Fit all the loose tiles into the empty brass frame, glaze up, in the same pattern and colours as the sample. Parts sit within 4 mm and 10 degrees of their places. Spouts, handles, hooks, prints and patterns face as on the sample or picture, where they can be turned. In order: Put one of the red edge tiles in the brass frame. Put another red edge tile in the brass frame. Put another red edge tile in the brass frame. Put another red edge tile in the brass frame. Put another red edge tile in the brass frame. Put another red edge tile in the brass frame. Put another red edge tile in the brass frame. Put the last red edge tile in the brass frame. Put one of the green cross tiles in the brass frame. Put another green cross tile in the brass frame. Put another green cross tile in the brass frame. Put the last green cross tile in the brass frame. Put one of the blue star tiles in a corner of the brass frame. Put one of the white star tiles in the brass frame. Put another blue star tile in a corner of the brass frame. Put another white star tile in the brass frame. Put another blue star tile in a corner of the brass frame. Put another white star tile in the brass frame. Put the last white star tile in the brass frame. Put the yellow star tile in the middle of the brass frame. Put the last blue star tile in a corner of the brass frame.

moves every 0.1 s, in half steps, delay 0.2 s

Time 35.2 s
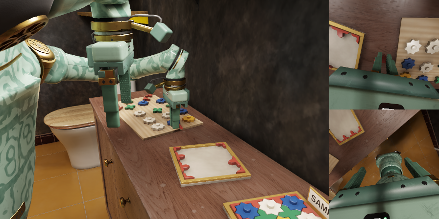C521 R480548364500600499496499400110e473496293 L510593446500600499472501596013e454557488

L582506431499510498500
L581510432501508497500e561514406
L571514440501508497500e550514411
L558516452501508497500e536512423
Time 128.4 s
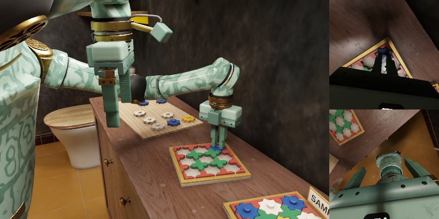C521 R480548364500600499496499400110e473496293 L539600425500600499580499440024e477564457

L500498500
L500494500
L500488500
L498478501
L496466505
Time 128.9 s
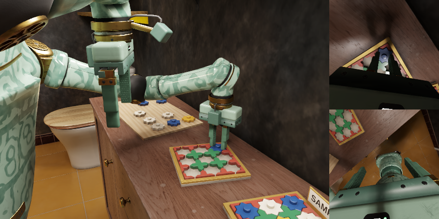C521 R480548364500600499496499400110e473496293 L539600425500600499580499440025e477563457

L488466516
L479472535500496500500
L469484558
L457494576500496500500
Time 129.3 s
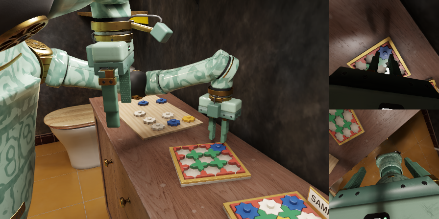C521 R480548364500600499496499400110e473496293 L538594427500600499580499441025e476559462

L451498587500496500500e446506573
L448498593500494500500
L448500593
L448498593500496500500
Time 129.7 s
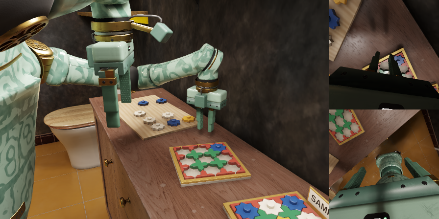C521 R480548364500600499496499400110e473496293 L529592444501600499582499443025e465559478

L448498593500496500500
L448500593500494500500
L448504593e429490546
L448506593499496503500e431488540
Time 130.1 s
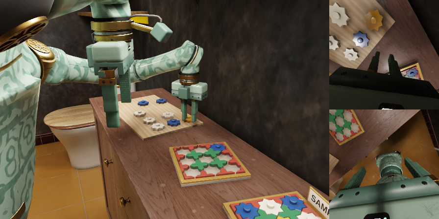C521 R480548364500600499496499400110e473496293 L518592463502600499584498446025e450557491

L449508588501496502500e433482537
L455510577500494500500
L466510561
L475510545500496500500
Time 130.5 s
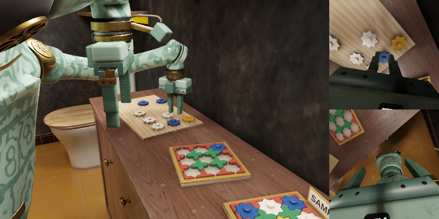C521 R480548364500600499496499400110e473496293 L507594483501600499586498449025e436554499

L485508525
L493504511
L498502504
hold
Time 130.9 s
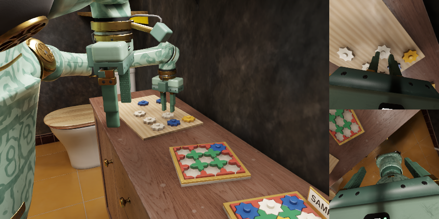C521 R480548364500600499496499400110e473496293 L503596491501600499587498451025e431551501

hold
hold
L499506498
L498512497
L498514497
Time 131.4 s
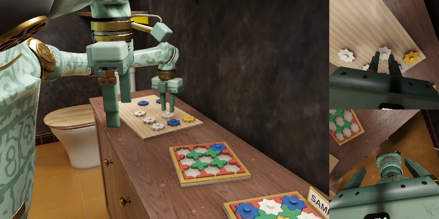C521 R480548364500600499496499400110e473496293 L503596491501600499587498451025e431551501

L499510498
hold
hold
hold
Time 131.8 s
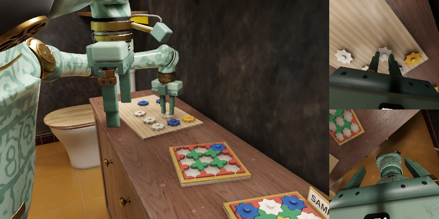C521 R480548364500600499496499400110e473496293 L503599491501600499587498451025e431552501

L498500501500500500475
hold
hold
L499498498
hold
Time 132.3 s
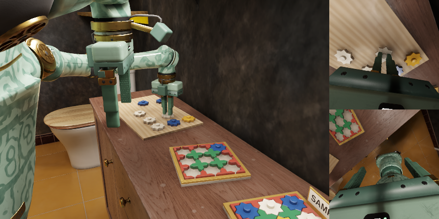C521 R480548364500600499496499400110e473496293 L503599491501600499587498451012e430552501

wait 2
L500492500
L500482500
L501468497
L504460491
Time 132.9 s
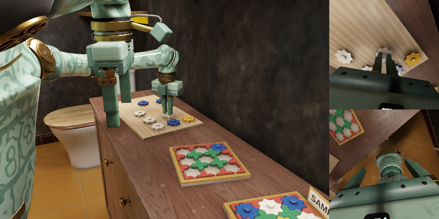C521 R480548364500600499496499400110e473496293 L503598491501600499587498451012e431551501

L512466470500502500500
L524476446500504500500
L537488425500504500500
L545496411500504500500
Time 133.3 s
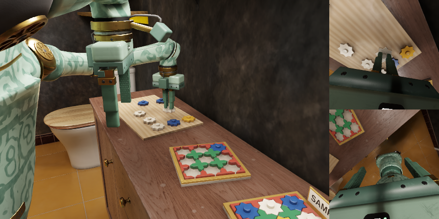C521 R480548364500600499496499400110e473496293 L506591485501600499587498450012e436552499

L547500403500504500500
L546500401500504500500
L546498401499504498500
L546498401499504498500
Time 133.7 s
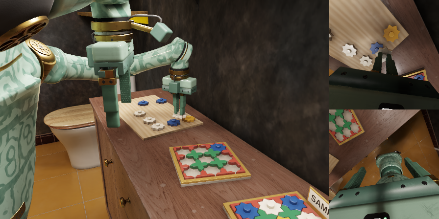C521 R480548364500600499496499400110e473496293 L515591465501600499585499448012e451556491

L546498401500504500500e569514436
L548498400500504500500
L546500401499504498500
L547502403501504497500
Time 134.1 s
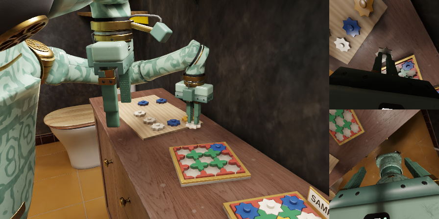C521 R480548364500600499496499400110e473496293 L526591444500600499583499445012e466559478

L546506404501504497500
L545510407499504498500
L539514417499504498500
L531514431499504498500e525512428
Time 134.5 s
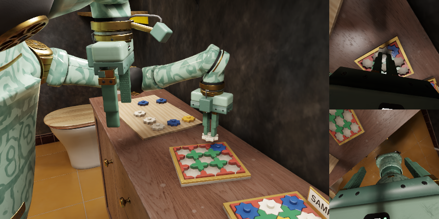C521 R480548364500600499496499400110e473496293 L536592423500600499582499443012e477559461

L519514454e514514448
L511514475500502500500
L506510490
L502506496
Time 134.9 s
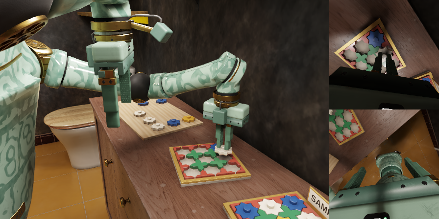C521 R480548364500600499496499400110e473496293 L541595412500600499581499441012e481561449

L499502498499500498500
hold
hold
hold
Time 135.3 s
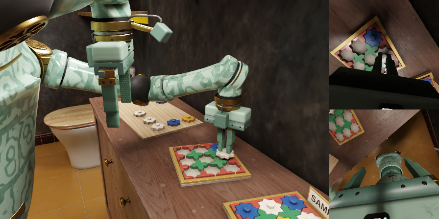C521 R480548364500600499496499400110e473496293 L541596412501600499581498441012e481561448

L498498501
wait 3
L498500501500502500500
L498502501
L497506499
L497510499
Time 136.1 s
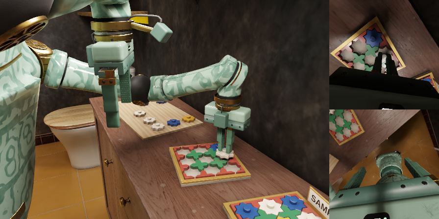C521 R480548364500600499496499400110e473496293 L541596412501600499580499440012e481561449

L497512499
L498512501
L500508500
L500504500
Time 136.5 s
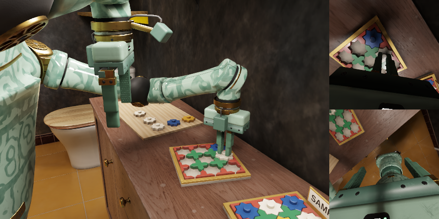C521 R480548364500600499496499400110e473496293 L541599412501600499580499440012e480563448

hold
L497500499
hold
hold
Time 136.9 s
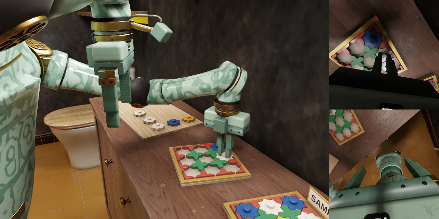C521 R480548364500600499496499400110e473496293 L541600412501600499580498440012e480564448

L498500501500500500513
hold
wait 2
L500498500
hold
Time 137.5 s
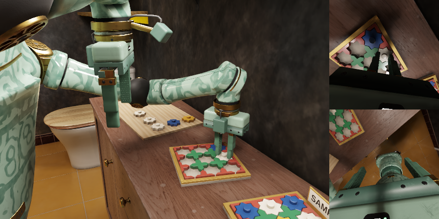C521 R480548364500600499496499400110e473496293 L541600412501600499580498440025e480564448

hold
L497492499
L498482501
L498470504
L494462513
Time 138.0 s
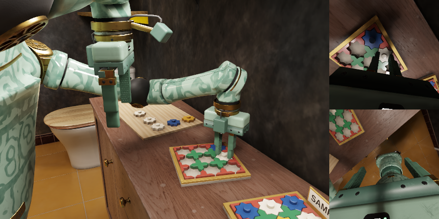C521 R480548364500600499496499400110e473496293 L541599412501600499580499440025e480563449

L481468534500498500500
L468480556500496500500
L456492579e464490588
L448498593499496503500
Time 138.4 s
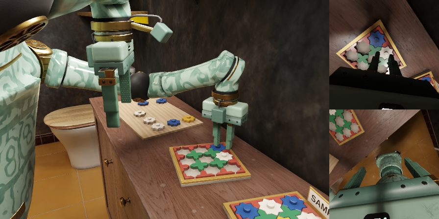C521 R480548364500600499496499400110e473496293 L539593415501600499580498440025e480560453

L443500600499496503500
L441498602498496501500
L441498602500496500500
L443500600501496502500
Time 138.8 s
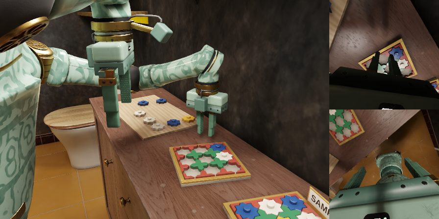C521 R480548364500600499496499400110e473496293 L528592436501600499582498443025e467558477

L443500600501496502500
L443498600499496503500
L443498600499496503500e420482554
L442500599500496500500e419478547
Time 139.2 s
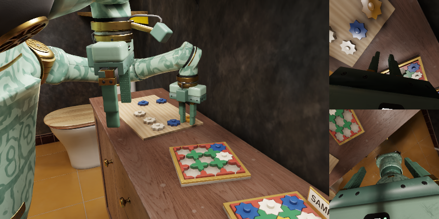C521 R480548364500600499496499400110e473496293 L517592455501600499583498445025e455556488

L443500600500496500500
L443498600501496502500
L443498600501494502500
L443498600
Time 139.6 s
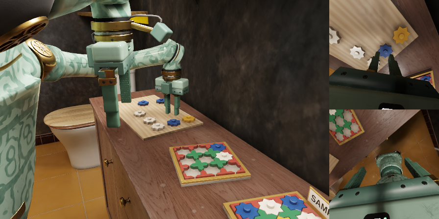C521 R480548364500600499496499400110e473496293 L504592479501600498585498448025e433548501

L444498598500496500500
L443498600500496500500
L443500600502496499500
L444504598502496499500
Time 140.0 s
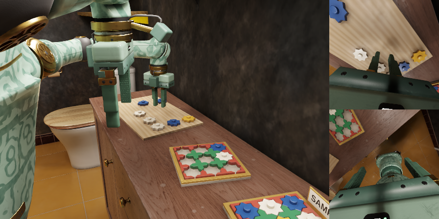C521 R480548364500600499496499400110e473496293 L492592500501600499587499451025e418528505

L447510591500496500500
L453512583500496500500
L463512563500496500500
L474510543
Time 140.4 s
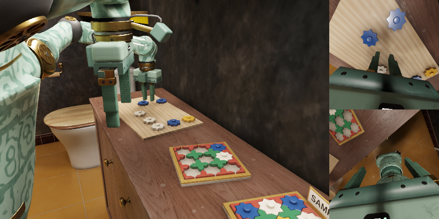C521 R480548364500600499496499400110e473496293 L482594518501600499588499453025e413519504

L485508522
L493506508
hold
hold
